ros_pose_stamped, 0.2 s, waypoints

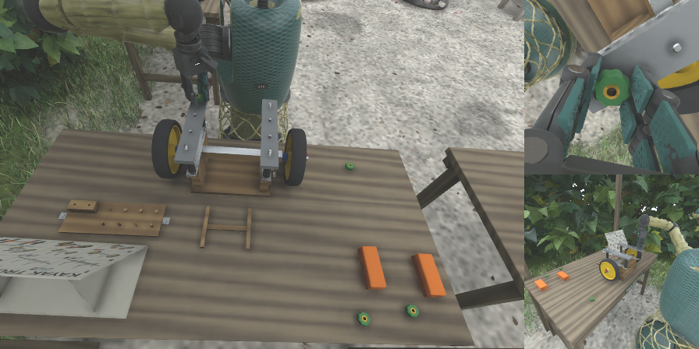R 484 -237 265, 0 0 -100, 59 -81 1, 30. Base. Camera 1142 -130 768, -57 11 -82, 9 99 8
pose: {position: {x: 0.4841, y: -0.2375, z: 0.2652}, orientation: {x: 0.951, y: 0.309, z: 0.001, w: 0.002}}
gripper: {position: 0.0300}
base: {forward: 0.0000, left: 0.0000, turn_left: 0.000}

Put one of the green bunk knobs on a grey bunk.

pose: {position: {x: 0.4843, y: -0.2367, z: 0.2639}, orientation: {x: 0.998, y: -0.059, z: 0.001, w: 0.002}}
gripper: {position: 0.0175}
base: {forward: -0.0001, left: 0.0000, turn_left: -0.001}
